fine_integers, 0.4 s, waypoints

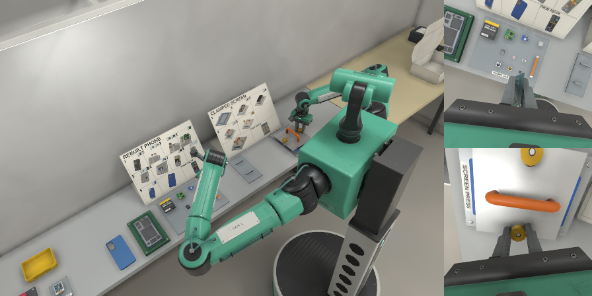R 467 -351 45, 0 0 -100, 99 15 0, 27. L 486 330 235, 41 0 -91, -1 -100 0, 11. Base. Camera -288 865 1357, 54 -45 -71, -71 -70 -9
46736,-35145,4497,-20467,-23796,-15,2654,48582,33028,23486,-30693,162,-6602,1136,0,0,0

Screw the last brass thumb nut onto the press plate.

46639,-35345,4468,-28812,-12634,96,0,48517,32977,23587,-30697,159,-6611,984,-7,-17,-3
